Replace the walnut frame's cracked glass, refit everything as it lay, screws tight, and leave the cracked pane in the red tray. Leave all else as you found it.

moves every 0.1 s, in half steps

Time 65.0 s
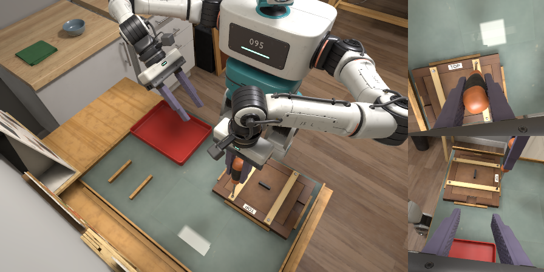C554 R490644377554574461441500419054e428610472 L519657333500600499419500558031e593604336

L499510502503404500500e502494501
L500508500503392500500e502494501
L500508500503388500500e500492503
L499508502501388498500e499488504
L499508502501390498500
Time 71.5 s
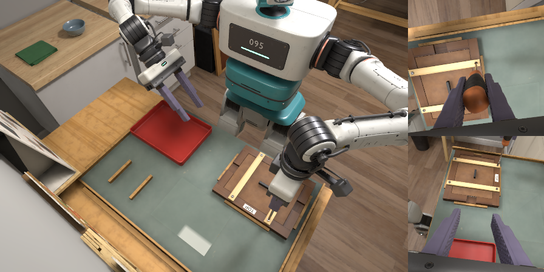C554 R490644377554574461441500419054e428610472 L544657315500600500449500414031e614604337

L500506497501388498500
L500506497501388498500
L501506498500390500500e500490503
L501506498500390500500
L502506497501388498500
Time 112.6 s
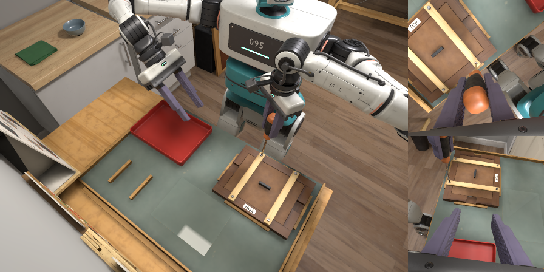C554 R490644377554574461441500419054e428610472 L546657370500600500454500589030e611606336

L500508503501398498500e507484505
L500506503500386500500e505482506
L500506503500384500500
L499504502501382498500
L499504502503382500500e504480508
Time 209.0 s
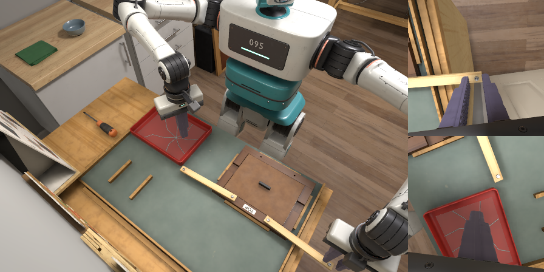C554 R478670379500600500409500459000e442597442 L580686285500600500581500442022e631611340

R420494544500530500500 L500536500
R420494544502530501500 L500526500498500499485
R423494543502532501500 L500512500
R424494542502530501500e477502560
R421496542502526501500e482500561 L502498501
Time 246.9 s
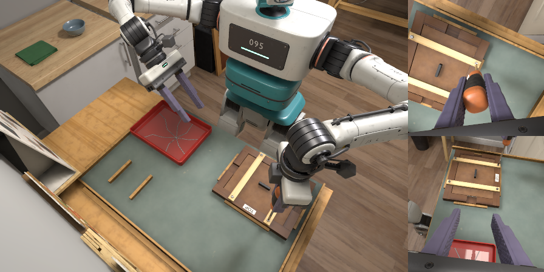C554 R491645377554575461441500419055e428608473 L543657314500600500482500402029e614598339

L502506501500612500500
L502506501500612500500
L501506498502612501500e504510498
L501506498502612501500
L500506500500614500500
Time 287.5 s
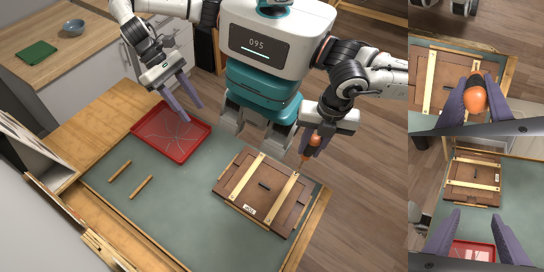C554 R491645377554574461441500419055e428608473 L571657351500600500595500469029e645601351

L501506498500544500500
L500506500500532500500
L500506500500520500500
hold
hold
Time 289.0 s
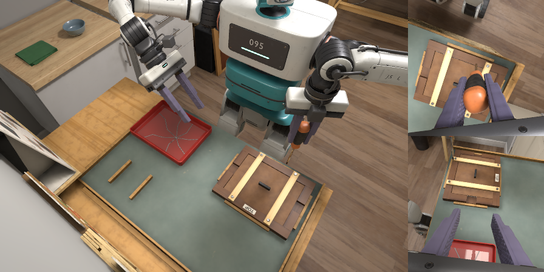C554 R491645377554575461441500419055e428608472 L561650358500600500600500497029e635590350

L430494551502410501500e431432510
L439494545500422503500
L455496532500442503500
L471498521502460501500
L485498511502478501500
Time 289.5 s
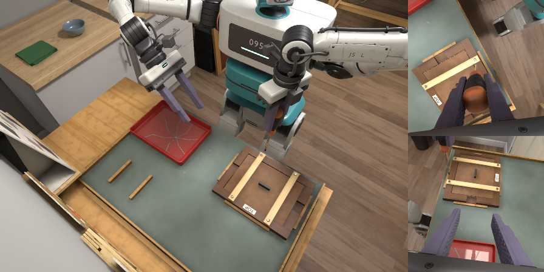C554 R491645377554575461441500419055e428608472 L546649369500600500582500558029e619576353

hold
L500500500
hold
L500504500
L500516500
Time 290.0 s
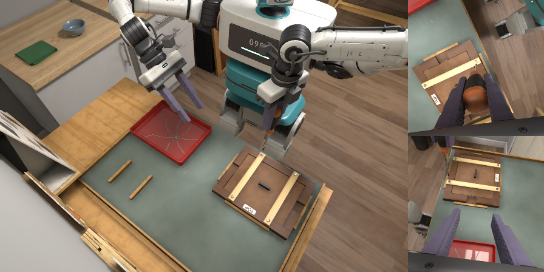C554 R491645377554575461441500419055e428608473 L546649369500600500580500560029e619576353

L500528500
L500528500
L502522501
L502518501
L500516500500502500500
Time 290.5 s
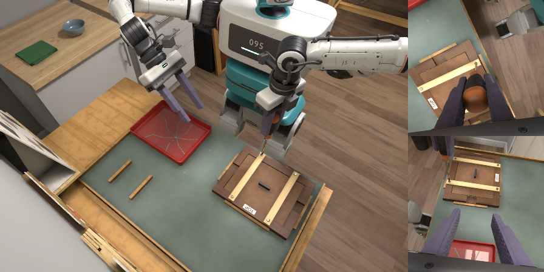C554 R491645377554575461441500419055e428608473 L546656369500600500580500560029e618577351

L498510499500516500500
L500506500500536500500e496506495
L500506500500568500500
L500506500500596500500
L501506498500608500500e498526482
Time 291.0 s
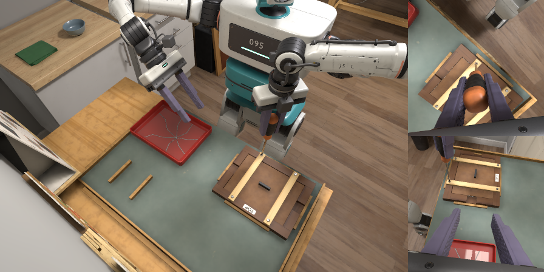C554 R491645377554575461441500419055e428608473 L545656369500600500597500525029e617581348

L501506498500610500500
L500506500500610500500
L500506500500610500500e496524485
L500506500500610500500
L500506500500610500500
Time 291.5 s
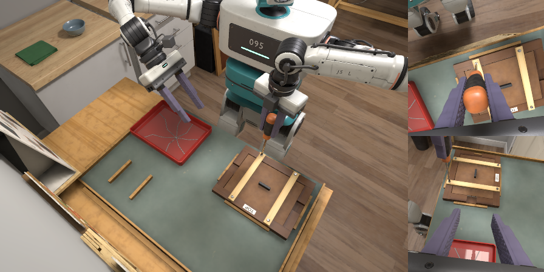C554 R491645377554575461441500419055e428608473 L545656369500600500563500423029e616587344

L500506500500610500500e495524487
L501506498500610500500
L503506500500610500500e498522489
L503506500500610500500
L500506500500610500500
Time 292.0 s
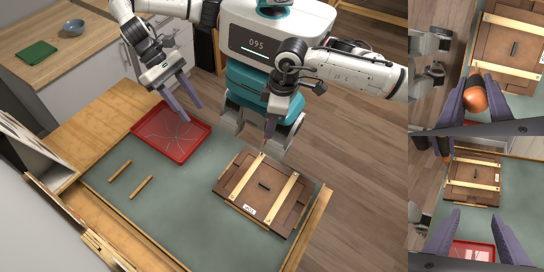C554 R491645377554575461441500419055e428608473 L546656369500600500465500406029e615593341

L500506500500610500500e495522489
L501506498500610500500
L501506498500610500500
L501506498500610500500e496520492
L501506498500610500500
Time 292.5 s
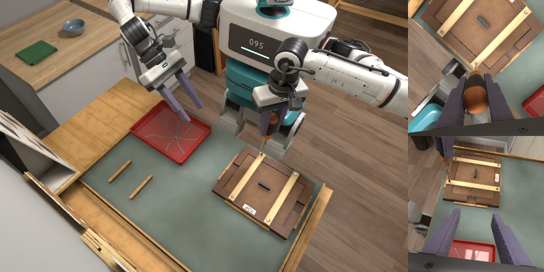C554 R491645377554575461441500419055e428608473 L546656369500600500402500483029e613599338

L501506498500610500500
L501506498500610500500e496522492
L500506500500610500500
L500506500500606500500e497518493
L501506498500580500500
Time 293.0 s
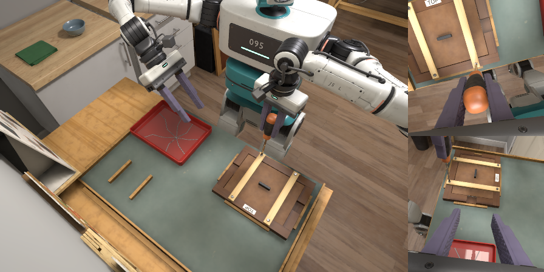C554 R491645377554575461441500419055e428608473 L546656369500600500434500575029e611604337

L501506498500552500500
L501506498500526500500
hold
L500506500500502500500
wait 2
L500498500
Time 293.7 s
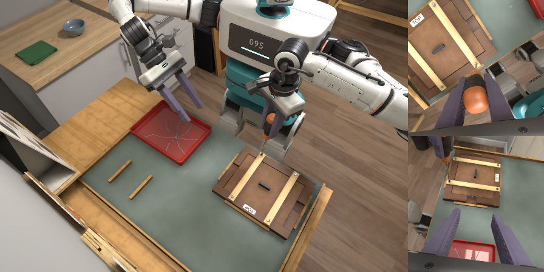C554 R491645377554575461441500419055e428608473 L546656369500600500454500589029e611606336

L500490500500496500500
L500490500500468500500
L500494500500434500500
L500498500500412500500e510478507
L500498500500400500500
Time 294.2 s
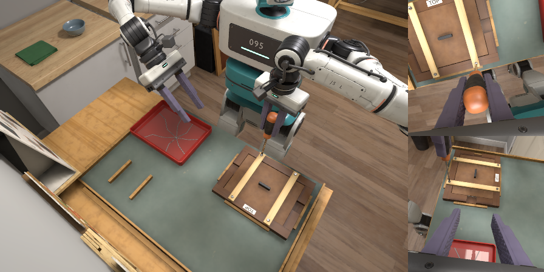C554 R491645377554575461441500419055e428608473 L546655369500600500421500561029e612602337

L500498500500396500500
L500500500500394500500e507480507
L500500500500394500500
L500500500500394500500
L500500500500394500500e507478510
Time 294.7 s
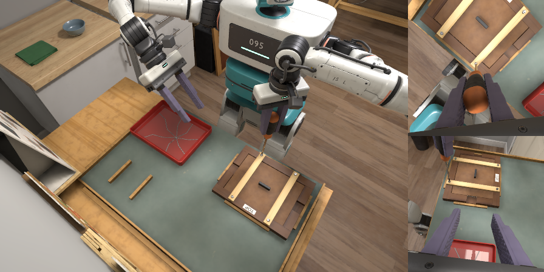C554 R491645377554575461441500419055e428608473 L546655369500600500406500465029e614597339

L500498500500394500500
L500498500500394500500
L499500502500394500500e505476511
L500500500500394500500
L500500500500394500500
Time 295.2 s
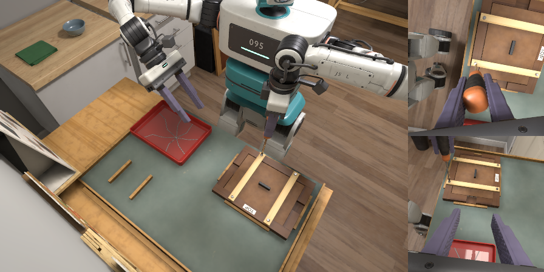C554 R491645377554575461441500419055e428608473 L545655369500600499481499402029e615591342

L500500500502394501500e508478513
L500498500502396501500
L500498500500396500500
L498500499500394500500e501474516
L500500500500394500500
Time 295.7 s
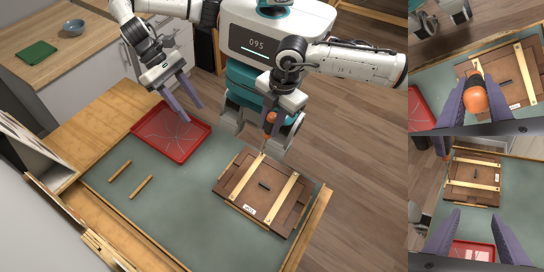C554 R491645377554575461441500419055e428608473 L545655369500600500573500432029e617585346

L500498500500394500500
L500500500500394500500e504476518
L500500500502394501500
L500498500500394500500e505472521
L500500500500402500500
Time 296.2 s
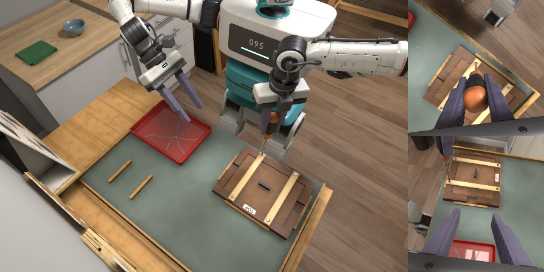C554 R491645377554575461441500419055e428608473 L546655369500600500596500527029e618578351

L500506500500440500500
L500512500500484500500
L500512500500516500500
L500508500500540500500
L500508500500572500500e499518487
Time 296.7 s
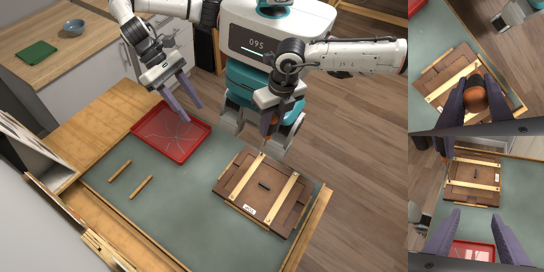C554 R491645377554575461441500419055e428608473 L545656369500600500593500538029e617578351

L501508498500602500500e500524483
L501508498500616500500e498530479
L501508498500618500500e498530479
L501508498500618500500e497530480
L500508500500618500500e496528482
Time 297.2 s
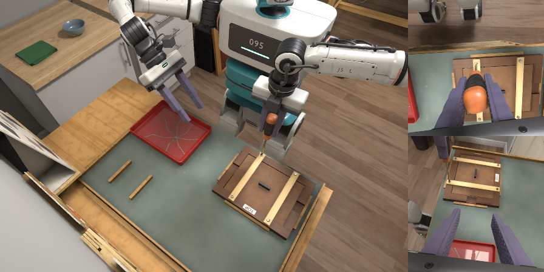C554 R491645377554575461441500419055e428608473 L545657369500600500579500439029e617585346

L501508498500618500500e497528483
L501508498500618500500e496528485
L501508498500618500500e496528485
L501508498499618502500e495528487
L501508498499618502500e495526487
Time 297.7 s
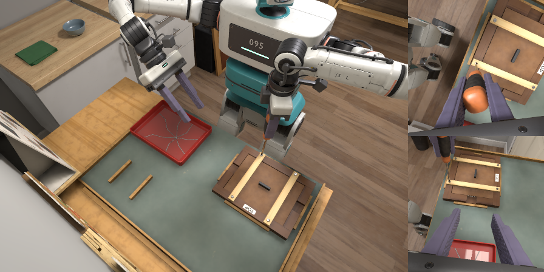C554 R491645377554575461441500419055e428608473 L545657369500600500481500402029e616591342

L501508498500618500500e495526487
L501508498500618500500e494526488
L501508498499618502500e495528489
L501508498499618502500e497524490
L501508498500618500500e494524491
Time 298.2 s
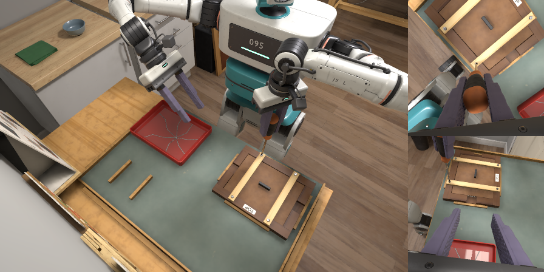C554 R491645377554575461441500419055e428608473 L546657369500600500404500474029e614597339

L501508498500618500500e494524491
L501508498500618500500e494524491
L501508498499620502500e496524492
L501508498500614500500e496524492
L500508497500586500500
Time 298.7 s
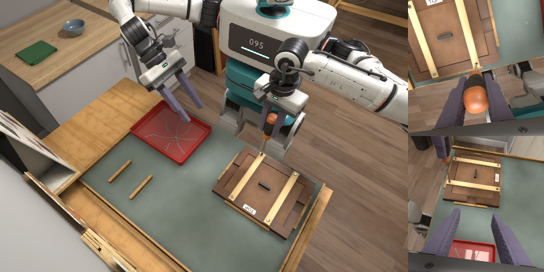C554 R491645377554575461441500419055e428608473 L546657369500600500433500574029e612603337

L501508498500556500500
L501508498500528500500
hold
hold
L500498500
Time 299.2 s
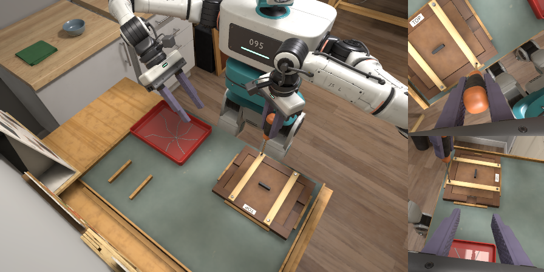C554 R491645377554575461441500419055e428608473 L546657369500600500454500589029e612605337

L500492500500496500500
L500490500500468500500
L500492500500436500500
L500496500500412500500e510478507
L500500500500400500500
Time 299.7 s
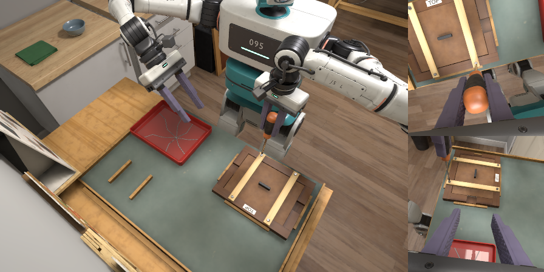C554 R491645377554575461441500419055e428608473 L546655369500600500421500561029e612602337

L500500500500396500500
L500500500500394500500e509478509
L500500500500394500500
L500500500500394500500
L500500500500394500500e505478511
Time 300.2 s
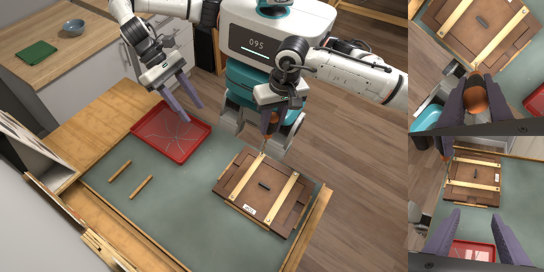C554 R491645377554575461441500419055e428608473 L546655369500600500406500465029e614597340

L500498500500394500500
L499498502500394500500
L500500500501394498500e505478511
L500500500501394498500
L500498500500394500500
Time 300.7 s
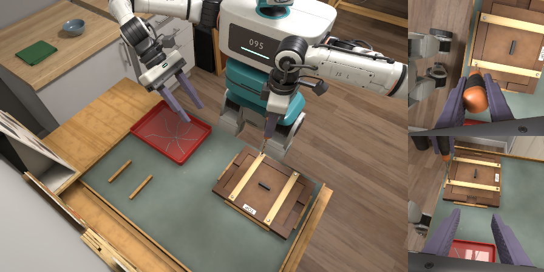C554 R491645377554575461441500419055e428608473 L546655369500600500481500402029e616590343

L500500500500394500500e507476515
L500500500500394500500
L498498499500394500500
L500500500500396500500e504476515
L500500500500396500500
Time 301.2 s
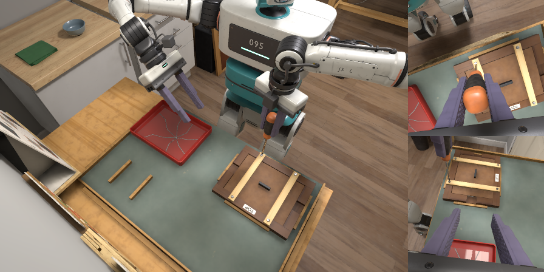C554 R491645377554575461441500419055e428608473 L545655369500600500573500432029e617584346

L500498500500394500500
L500500500500394500500e503472520
L500500500500394500500
L500498500500394500500
L500500500500402500500e502474521
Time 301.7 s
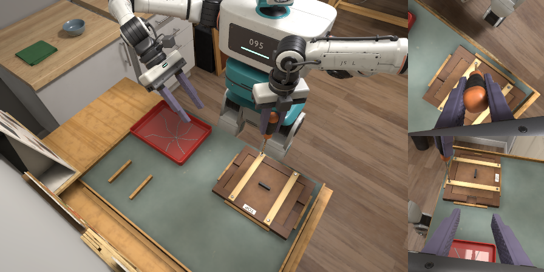C554 R491645377554575461441500419055e428608473 L545655369500600500596500526029e618577351

L500506500500440500500
L500512500499484502500
L500512500499516502500
L500508500500540500500
L500508500500572500500
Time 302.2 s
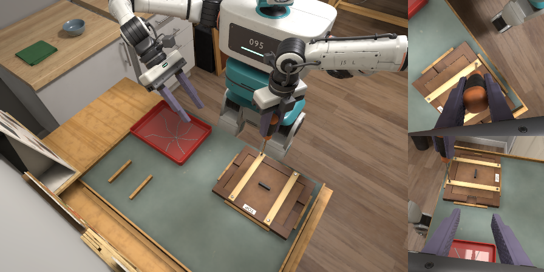C554 R491645377554575461441500419055e428608473 L545657369500600500593500538029e617576352

L500508500500602500500e498528479
L501508498500616500500e499528480
L501508498500618500500e498530479
L501508498500618500500e497530480
L500508500500618500500e494530481
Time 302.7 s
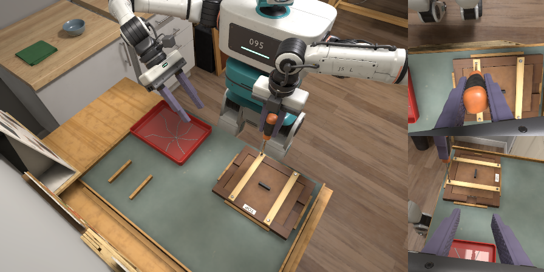C554 R491645377554575461441500419055e428608473 L545657369500600500579500439029e617583347

L501508498500618500500e496530482
L501508498500618500500e494528484
L501508498500618500500e494528484
L501508498499618502500e495528487
L501508498499618502500e496526488
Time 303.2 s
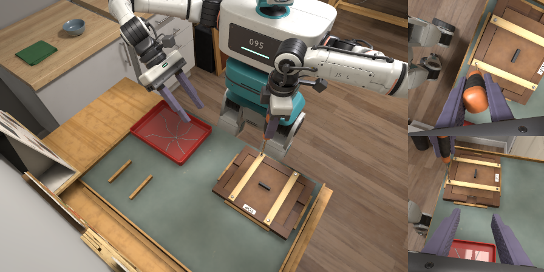C554 R491645377554575461441500419055e428608473 L545657369500600500481500402029e616590343

L501508498499620502500e494526488
L501508498499620502500e494528488
L501508498499618502500e495526489
L501508498499618502500e497524490
L500508497499618502500e494524491
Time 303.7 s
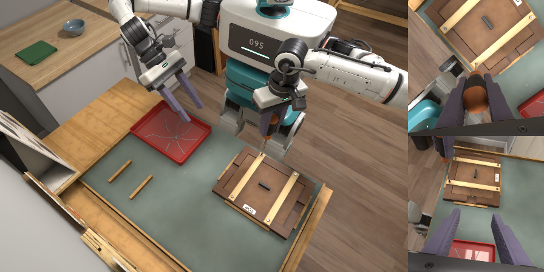C554 R491645377554575461441500419055e428608473 L546657369500600500403500474029e614596340

L500508497500618500500e493526490
L500508497499618502500e494526491
L501508498499618502500e496524492
L501508498499614502500e496524492
L498508499500586500500e495518494
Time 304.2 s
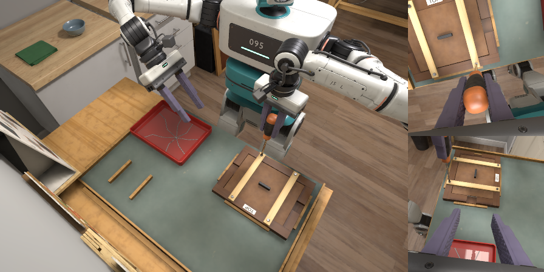C554 R491645377554575461441500419055e428608473 L546657369500600500433500574029e613602337

L498508499500556500500
L500508500500528500500
L501508498500510503500
hold
hold
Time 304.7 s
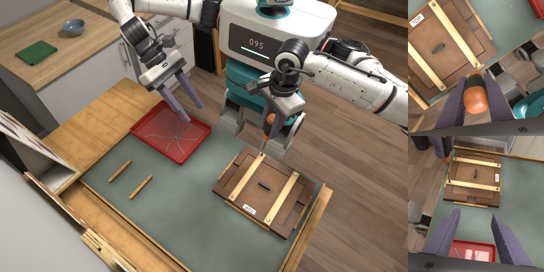C554 R491645377554575461441500419055e428608473 L546657369500600500454500589029e612604337

L498498499
L498492499500496500500
L500490500500468500500
L502492501500436500500
L500496500500412500500e505482506
